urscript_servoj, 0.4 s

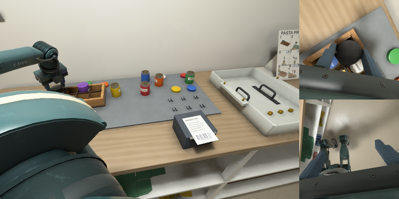R joints -17 141 42 87 -41 103 -150, 391 -280 400, 0 0 -100, 0 -100 0, 110. L joints 78 117 -88 87 -108 74 -104, 162 767 87, -7 41 -91, 98 20 2, 56. Torso joints 314. Base. Head 45 39. Camera 90 60 453, 55 55 -63, 70 -71 0
servoj([-0.2883, 2.4644, 0.7341, 1.5182, -0.7129, 1.8033, -2.6156]) # right
rq_move(0) # right
servoj([1.3605, 2.0436, -1.5287, 1.5169, -1.8809, 1.2921, -1.8124]) # left
rq_move(125) # left
set_torso([0.314])
set_base([0.000, 0.000, 0.0000])
set_head([0.7788, 0.6794])

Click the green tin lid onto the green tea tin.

servoj([1.3589, 2.0463, -1.5090, 1.5151, -1.8752, 1.3079, -1.8229]) # left
rq_move(114) # left
set_base([0.000, 0.000, -0.0001])
